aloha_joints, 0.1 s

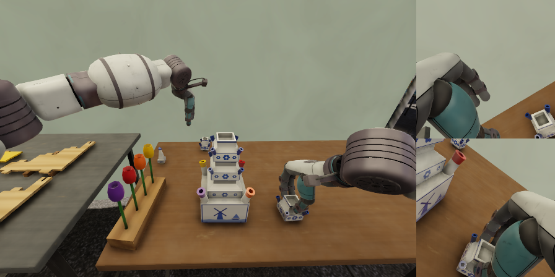R joints 123 63 -83 134 59 -73 61, 639 -166 870, 1 0 -100, 97 24 1, 33, tips 21 31 153, 30 84 154, 6 85 154. L joints 136 39 -91 79 67 -72 53, 969 229 966, 0 0 -100, -99 -17 0, 51, tips 21 -22 153, 30 -93 154, 6 -94 154. Torso joints 270. Head 10 28. Camera 270 16 1247, 87 15 -47, 17 -98 0
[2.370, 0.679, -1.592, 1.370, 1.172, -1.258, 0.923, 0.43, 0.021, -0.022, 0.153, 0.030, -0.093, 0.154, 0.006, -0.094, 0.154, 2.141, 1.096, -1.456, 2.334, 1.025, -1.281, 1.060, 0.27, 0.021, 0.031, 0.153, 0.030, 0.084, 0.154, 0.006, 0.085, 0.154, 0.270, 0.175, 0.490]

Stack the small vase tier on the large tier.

[2.372, 0.679, -1.591, 1.371, 1.173, -1.260, 0.923, 0.42, 0.022, -0.022, 0.153, 0.030, -0.093, 0.154, 0.006, -0.093, 0.154, 2.159, 1.096, -1.457, 2.334, 1.041, -1.286, 1.058, 0.15, 0.023, 0.055, 0.147, 0.029, 0.067, 0.150, 0.006, 0.077, 0.152, 0.269, 0.174, 0.492]
